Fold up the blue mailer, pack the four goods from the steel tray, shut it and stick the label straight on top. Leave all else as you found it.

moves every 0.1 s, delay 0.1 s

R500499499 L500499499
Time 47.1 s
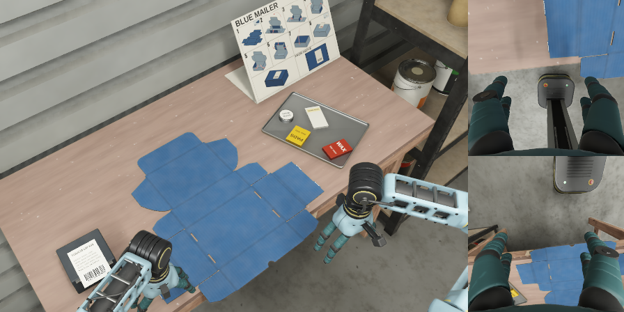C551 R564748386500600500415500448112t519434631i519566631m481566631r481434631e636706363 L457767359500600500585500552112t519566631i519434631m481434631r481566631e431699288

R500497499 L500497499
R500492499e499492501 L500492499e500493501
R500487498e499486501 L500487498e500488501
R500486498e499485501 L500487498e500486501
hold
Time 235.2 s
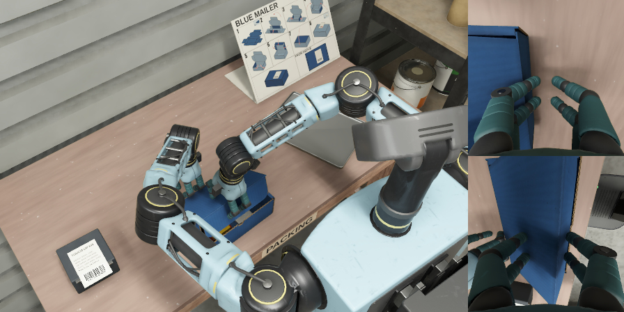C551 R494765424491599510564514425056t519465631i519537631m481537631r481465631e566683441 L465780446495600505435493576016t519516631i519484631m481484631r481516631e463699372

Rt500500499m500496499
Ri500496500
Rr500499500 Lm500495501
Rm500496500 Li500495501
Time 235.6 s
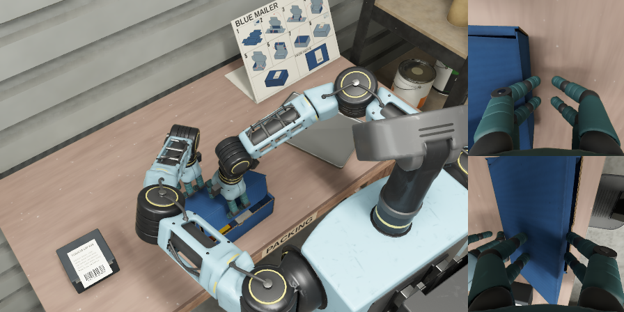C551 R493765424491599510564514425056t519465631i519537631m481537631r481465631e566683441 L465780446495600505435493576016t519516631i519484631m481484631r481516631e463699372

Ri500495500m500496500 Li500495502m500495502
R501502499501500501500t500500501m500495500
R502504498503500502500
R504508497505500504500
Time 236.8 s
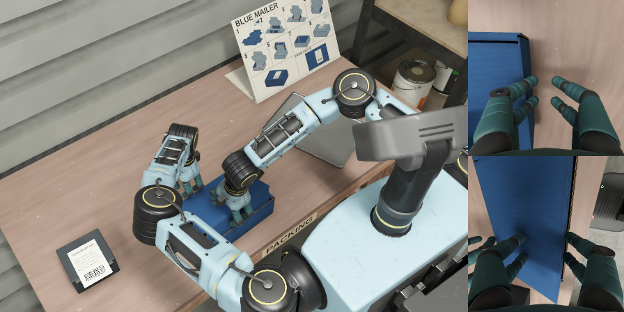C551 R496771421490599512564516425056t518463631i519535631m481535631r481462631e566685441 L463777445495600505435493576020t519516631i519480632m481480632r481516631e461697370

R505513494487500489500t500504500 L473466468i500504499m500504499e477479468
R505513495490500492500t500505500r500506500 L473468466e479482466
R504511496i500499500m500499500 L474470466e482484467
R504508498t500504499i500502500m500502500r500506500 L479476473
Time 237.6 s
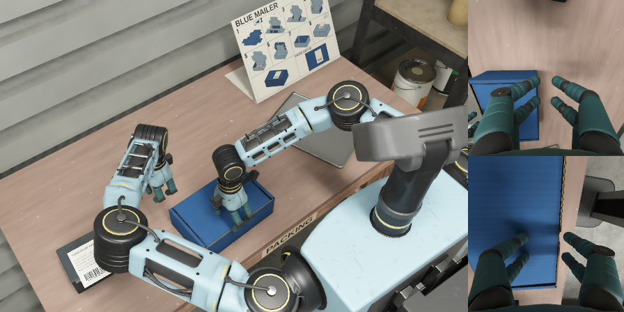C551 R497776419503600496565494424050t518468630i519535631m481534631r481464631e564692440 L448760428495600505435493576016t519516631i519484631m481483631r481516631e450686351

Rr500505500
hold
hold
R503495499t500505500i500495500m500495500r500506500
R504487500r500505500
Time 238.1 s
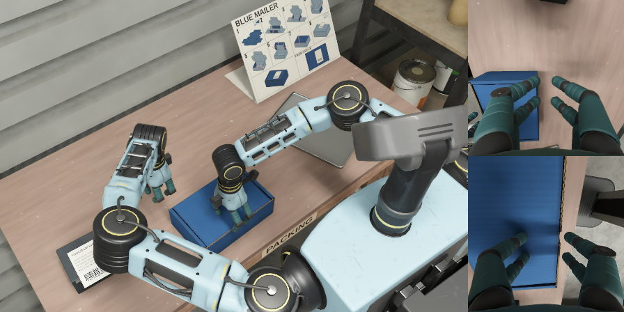C551 R497776419504600495565494424053t518466631i519535631m481535631r481465631e564692440 L448760428495600505435493576016t519516631i519484631m481483631r481516631e450686351

R510475508500501499500i500495500m500495500r500505500
R518467517500503500500t500504500i500495500m500495500r500505500
R528470529501505500500t500504500i500495500m500495500r500505500e530478522
R535478537501506500500t500504500i500495500m500495500r500505500e537481524
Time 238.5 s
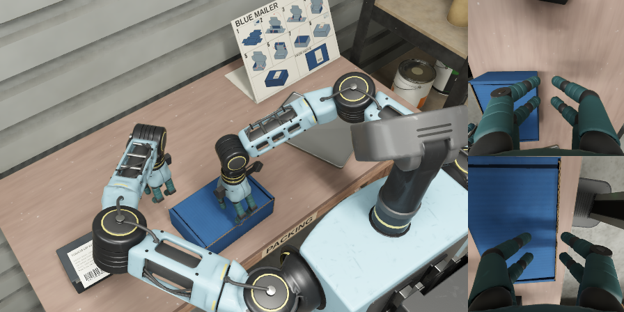C551 R501768422504600495564494423042t518471631i519529631m481529631r481472631e567689442 L448760428495600505435493576016t519516631i519484631m481483631r481516631e450686351

R539486542501506500500t500504500i500495500m500495500r500505500e540485523
R540490544501506500500t500504500i500495500m500495500r500506500e541489521
R540491545501506501500t500504500i500495500m500495500r500505500e543490519
R541491545501507501500t500504500i500495500m500495500r500505500
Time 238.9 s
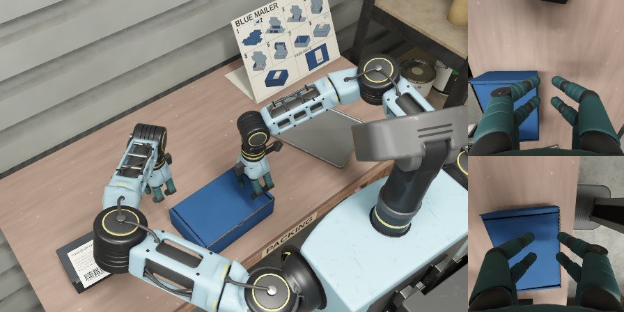C551 R514763439502600496557496418030t518477631i519523631m481523631r481478631e584682452 L448760428495600505435493576016t519516631i519484631m481483631r481516631e450686351

R541491544501507500500t500504500i500495500m500495500r500505500
R541491544502507500500t500504500i500495500m500495500r500505500
R541492544502507500500t500504500i500495500m500495500r500505500e539494507
R541492544502507500500t500504500i500495500m500495500r500505500
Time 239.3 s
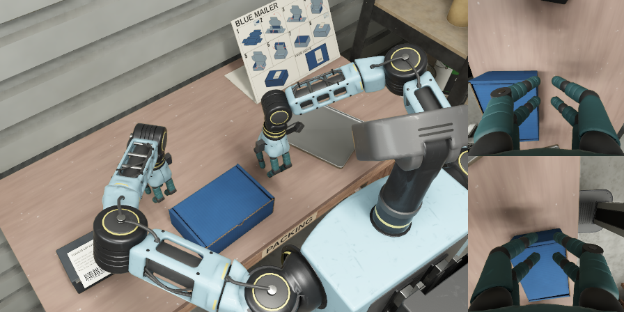C551 R526760452501600498551497414021t518481631i519518631m481518631r481483631e596680456 L448760428495600505435493576016t519516631i519484631m481483631r481516631e450686351

R539492542502506500500t500504500i500495500m500495500r500505500
R537492539502506500500t500504500i500495500m500495500r500505500
R529494531t500504500i500495500m500495500r500505500
R521495522501503500500t500504500i500495500m500495500r500505500
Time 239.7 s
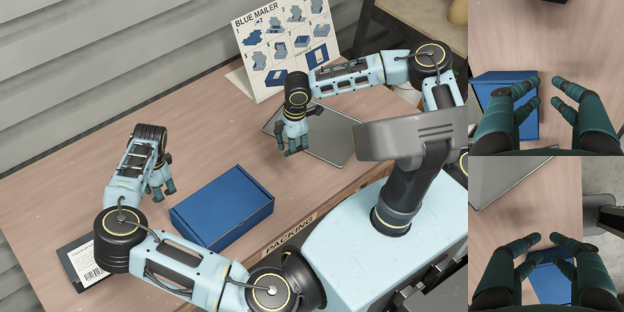C551 R539758467500600499545499411010t518486631i519513631m481512631r481489631e610679457 L448760428495600505435493576016t519516631i519484631m481483631r481516631e450686351

R511497511500502500500t500504500i500495500m500495500r500505500
Rt500504500i500495500m500495500r500505500
Rt500504500i500495500m500495500
Rt500504500
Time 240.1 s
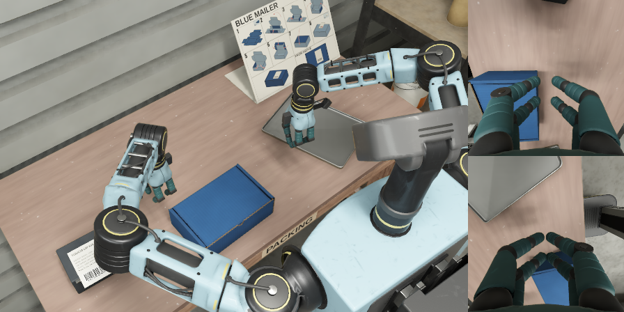C551 R543757471500600499542499409000t518491631i519507631m481507631r481493632e615679457 L448760428495600505435493576016t519516631i519484631m481483631r481516631e450686351

R501500499t500504500
Rt500502499i500495498m500494497r500507497
Rt500505498i500490496m500489495r500512495 B500501505
Rt500503499i500493497m500492497r500508497 B501503518
Rt500503499m500493497 B502505536
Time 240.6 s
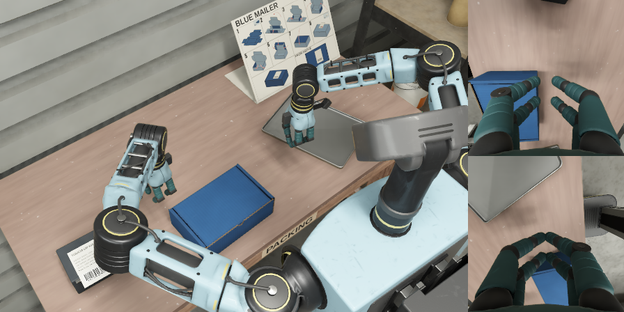C551 R542757471500600499543499410000t518493631i519505631m481506632r481494632e612679458 L447760427495600505435493575016t519516631i519484631m481483631r481516631e449686348

B503508552
Rr500507497 B504510561
Ri500495498m500494497r500506497 B504510563
B503509557
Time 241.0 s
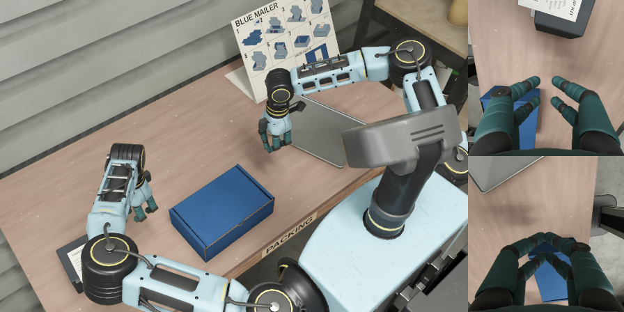C551 R519757464500600499556499417000t518492631i519505631m481506632r481494632e589679462 L432760407494600504424493565016t519516631i519484631m481483631r481516631e446686327

Rt500502499 B502507544
R503499500 B502504525
hold
Rm500495497
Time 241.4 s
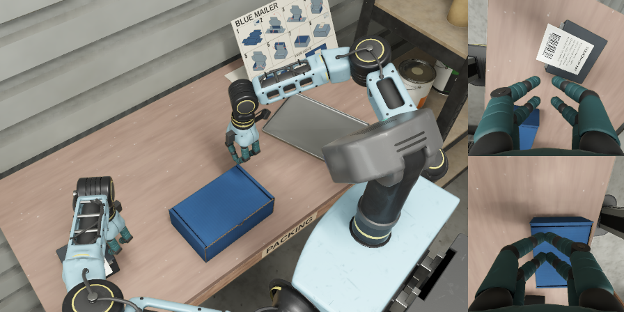C551 R504757456501600500565499424000t518492631i519505631m481506631r481494632e577679463 L423760390494600504418493556016t519516631i519484631m481483631r481516631e446686316

Rr500505497
hold
Ri500496497
hold
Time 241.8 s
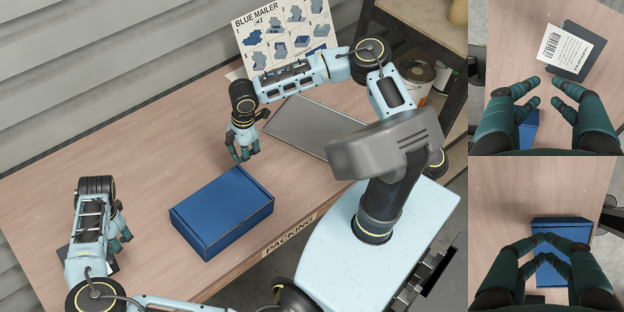C551 R504757457500600499565499424000t518492631i519505631m481506631r481494631e577679463 L424760391494600503418493556016t519516631i519484631m481483631r481516631e446686316

Ri500496498
hold
Rt500502499m500496498
Rr500504498
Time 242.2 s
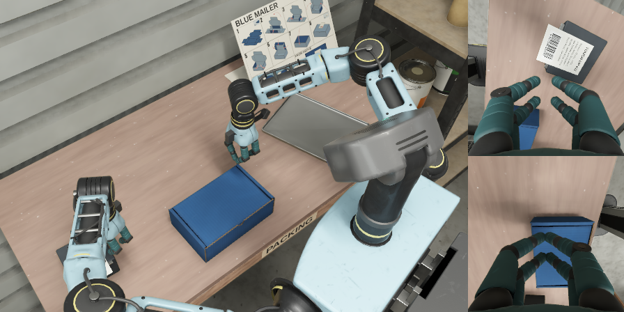C551 R504757457500600500565499424000t518492631i519505631m481506631r481494631e577679463 L424760391494600503418493556016t519516631i519484631m481483631r481516631e446686316

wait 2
L500500497502501502500t500506500i500494500m500495500r500506500
L500501495504502504500
L499502490508503508500
Ri500496498 L499502487512505511500
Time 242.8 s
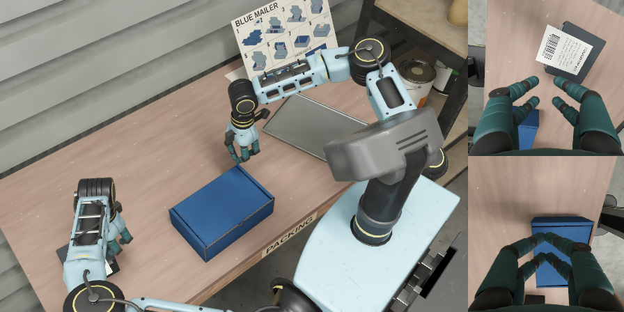C551 R504757457500600499565499424000t518492631i519505631m481506631r481494631e577679463 L424760390492600505418491557023t519520631i519480631m481481631r481519631e446686314

L499503484514506514500
L499504482515506515500
L499504482516506515500
Rr500504498 L499505482516507515500
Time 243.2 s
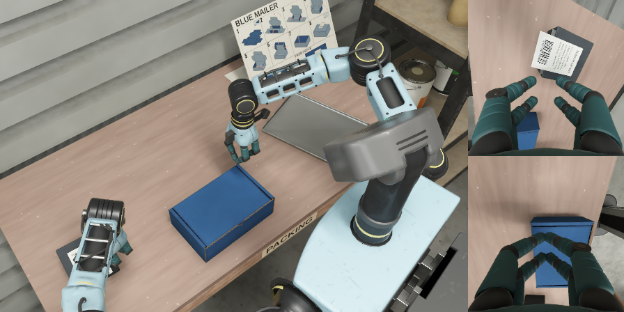C551 R504757457500600499565499424000t518492631i519505631m481506631r481494631e577679463 L422761386478595520425470559028t519522631i519478631m481479631r481522631e446687302

L499505483516507516500
Rt500501499m500497498 L499505483516507516500
L499504483516507516500
L499505483516507515500
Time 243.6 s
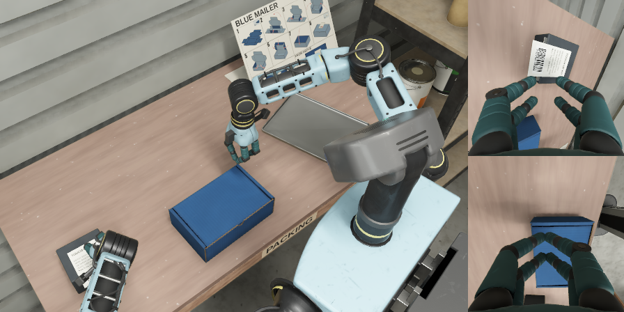C551 R504757457500600499565499424000t518492631i519505631m481506631r481493631e577679463 L421763380464584539437446556028t519522631i519478631m481478631r481522631e449691287

Rt500502499 L498504483516507516500
Rr500503498 L498505483516507516500
L497505483517507516500
L498505483516507516500
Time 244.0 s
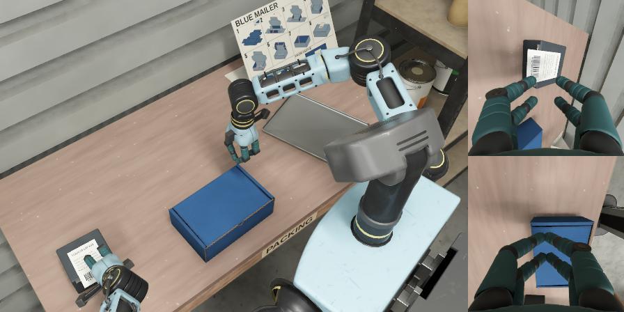C551 R504757457500600499565499424000t518492630i519505631m481507630r481494630e577679463 L420764375453568557453426549028t519522631i519478631m481478631r481522631e454695274

L498505483516506515500
L498505484514506515500
L499503488512505512500
L501502492508504508500
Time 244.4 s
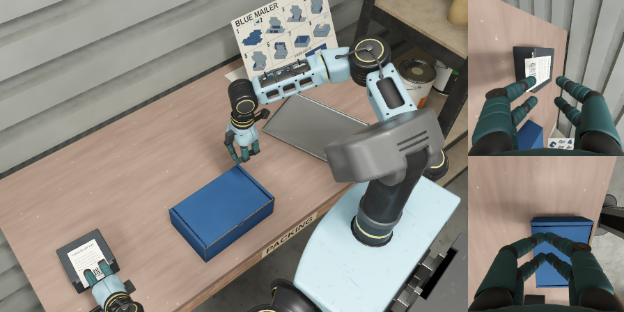C551 R504757457500600500565499424000t518492630i519505631m481507630r481493630e577679463 L419765370448547571470412536028t519522631i519478631m481478631r481522631e459698267

L501500496505503505500
hold
hold
hold
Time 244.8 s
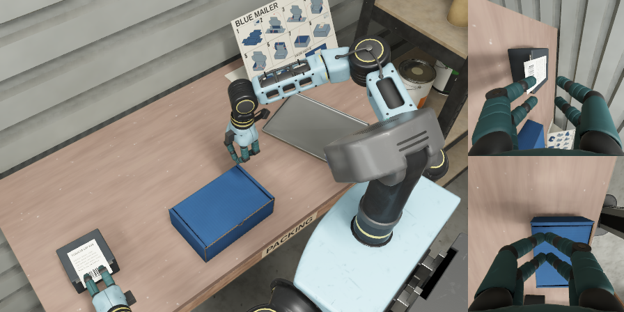C551 R504757457500600500565499424000t518492630i519505631m481507630r481493630e577679463 L419766368448537576479407531028t519522631i519478631m481478631r481522631e460699266

hold
L500506501501500501500
L499515502503499502500
L498528504505499504500
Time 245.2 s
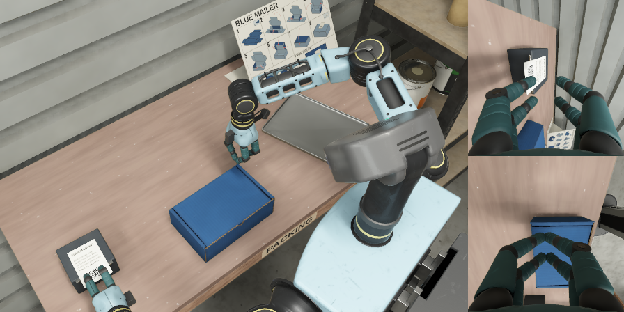C551 R504757457500600500565499424000t518492630i519505631m481507630r481493630e577679463 L418767368447536577480407530028t519522631i519478631m481478631r481522631e460699266

L496537507507500505500e484522531
L495535511507500505500
L493526514506500504500
L492514515503500502500
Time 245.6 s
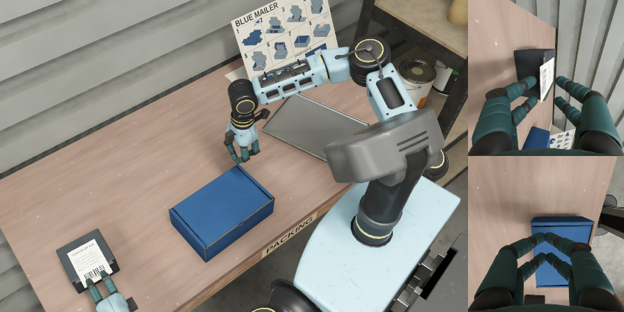C551 R504757457500600500565499424000t518492630i519505631m481507630r481493630e577679463 L416778371445528579484404523028t519522631i519478631m481478631r481522631e456706275

L492507514
L493502511
L495501508
hold
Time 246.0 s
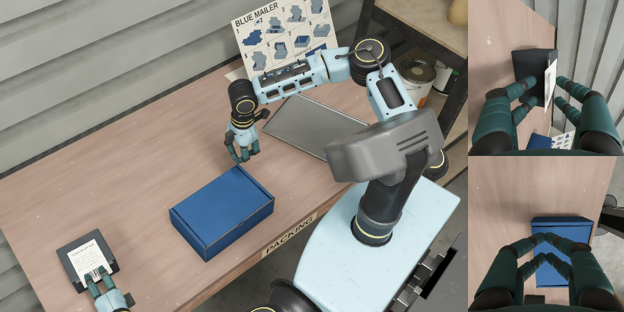C551 R504757457500600500565499424000t518492630i519505631m481507630r481493630e577679463 L413781375445526580485403521028t519522631i519478631m481478631r481522631e453710281

hold
hold
L501499500
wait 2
Lt500495500i500504500m500506500r500496500
hold
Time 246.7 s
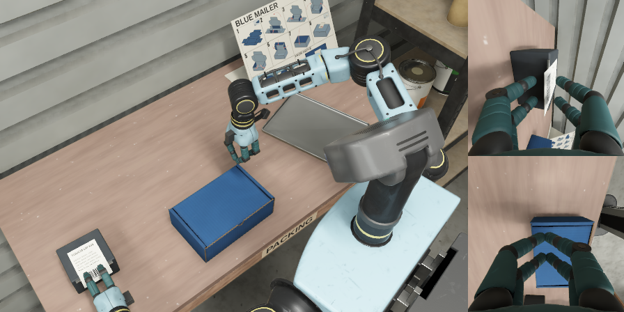C551 R504757457500600500565499424000t518492630i519505631m481507630r481493630e577679463 L413781376445526579485403521028t519522631i519478631m481478631r481522631e453710282

Lt500495500i500504500m500506500r500496500
Lt500495500i500504500m500506499r500496500
Lt500495500i500504500m500506500r500496500
Lt500495500i500504500m500506500r500496500
